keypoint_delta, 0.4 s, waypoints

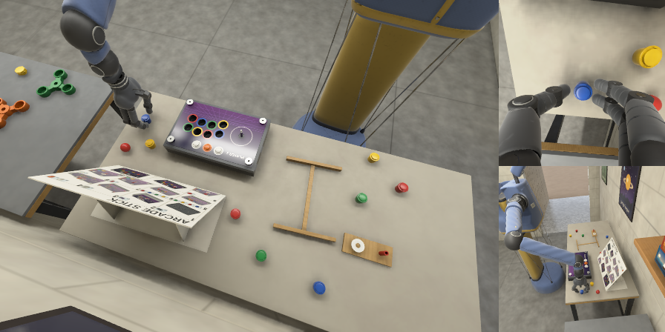R -418 732 530, 1 100 1, -27 1 -96, 40, tips 0 -32 176, 15 31 178, -15 30 178. Base. Camera 765, -1 92 40, 100 1 0

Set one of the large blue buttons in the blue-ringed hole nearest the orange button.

R501500502494501479504499513t500511500i500489500m500489500 B500500500
